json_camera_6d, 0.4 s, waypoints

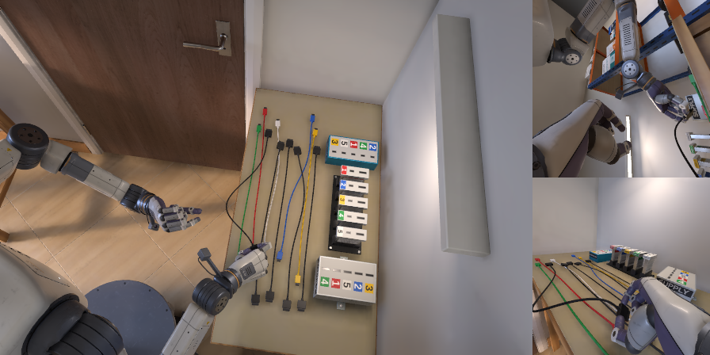R -34 204 1179, 6 -21 98, 93 -35 -13, 9, tips 17 31 106, 19 65 107, 6 44 63, -10 43 56, -22 41 51. L -194 106 1116, 98 -15 -8, -2 -57 82, 8, tips 15 -31 125, 15 -64 126, 6 -44 74, -10 -40 66, -22 -39 60. Base. Camera 2000, 4 -40 -91
{"right": {"position": [-0.034, 0.204, 1.179], "rotation": [-0.367, -0.913, -0.176, 0.928, -0.347, -0.135], "gripper": 0.009, "thumb": [0.017, 0.031, 0.106], "index": [0.019, 0.065, 0.107], "middle": [0.006, 0.044, 0.063], "ring": [-0.010, 0.043, 0.056], "little": [-0.022, 0.041, 0.051]}, "left": {"position": [-0.194, 0.106, 1.116], "rotation": [0.172, 0.809, 0.562, -0.019, -0.567, 0.823], "gripper": 0.008, "thumb": [0.015, -0.031, 0.125], "index": [0.015, -0.064, 0.126], "middle": [0.006, -0.044, 0.074], "ring": [-0.010, -0.040, 0.066], "little": [-0.022, -0.039, 0.060]}, "base": [0.000, 0.000, 0.000]}

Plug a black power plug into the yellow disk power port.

{"right": {"position": [-0.028, 0.154, 1.200], "rotation": [-0.291, -0.837, -0.463, 0.954, -0.293, -0.070], "gripper": 0.000, "thumb": [0.020, 0.047, 0.098], "index": [0.021, 0.051, 0.100], "middle": [0.006, 0.045, 0.062], "ring": [-0.011, 0.043, 0.056], "little": [-0.022, 0.041, 0.052]}, "left": {"position": [-0.171, 0.107, 1.131], "rotation": [0.058, 0.793, 0.607, -0.094, -0.601, 0.794], "gripper": 0.008, "thumb": [0.015, -0.031, 0.124], "index": [0.015, -0.064, 0.126], "middle": [0.006, -0.044, 0.074], "ring": [-0.010, -0.040, 0.066], "little": [-0.021, -0.039, 0.060]}, "base": [0.000, 0.000, 0.000]}
